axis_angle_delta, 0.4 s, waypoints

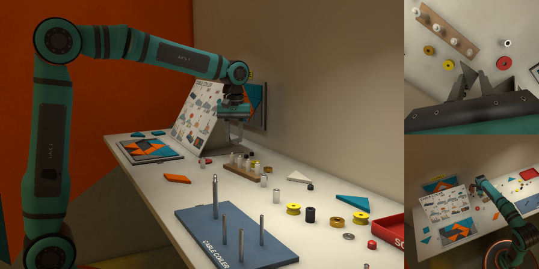R 657 -182 97, 0 0 -100, -65 76 0, 31. Camera -245 -1051 389, 64 74 -22, 75 -66 -3

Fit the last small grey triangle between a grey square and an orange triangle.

position: -12.1 3.8 0.4; rotation: -0.02 0.01 1.00 21.2; gripper: 2.5
